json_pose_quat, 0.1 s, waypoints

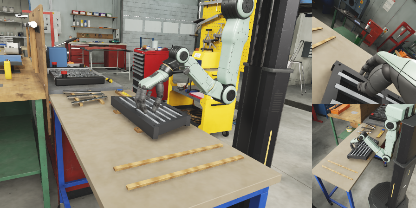R 489 148 96, 5 3 -100, 97 23 5, 24, tips 19 35 149, 31 77 151, 8 78 150, -13 49 79. Base. Camera 647 1114 398, -18 -94 -28, -98 17 5
{"arm": {"position": [0.489, 0.148, 0.096], "rotation": [0.008, 0.621, 0.784, 0.027], "gripper": 0.024, "thumb": [0.019, 0.035, 0.149], "index": [0.031, 0.077, 0.151], "middle": [0.008, 0.078, 0.150], "ring": [-0.013, 0.049, 0.079]}, "base": [0.000, 0.000, 0.000]}

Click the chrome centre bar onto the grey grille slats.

{"arm": {"position": [0.489, 0.148, 0.095]}, "base": [0.000, 0.000, -0.023]}
